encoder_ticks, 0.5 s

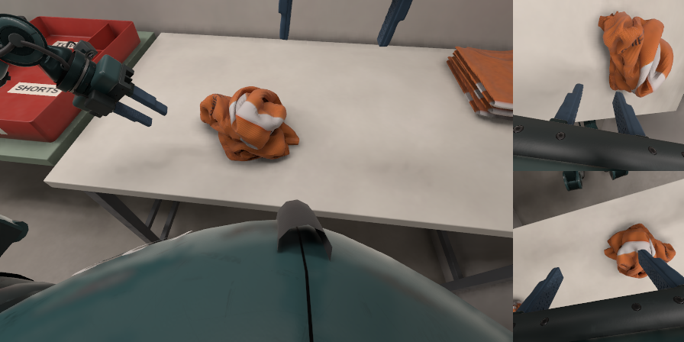R joints 126 19 -95 87 -57 98 -111, 415 -39 1117, 0 0 -100, 0 100 0, 110. L joints 50 79 -48 113 -74 63 38, 440 281 923, 28 -54 -79, 10 -80 59, 44. Torso joints 325. Base. Head 8 54. Camera 101 11 1242, 58 9 -81, 15 -99 0
3477,2262,965,3042,1404,3163,790,110,2621,2949,1498,3333,1203,2767,2478,44,325,0,0,2048,2145,2666

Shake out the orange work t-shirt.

3477,2262,965,3041,1405,3163,790,110,2874,2794,1258,3298,1202,2825,2318,44,324,0,0,2048,2145,2666
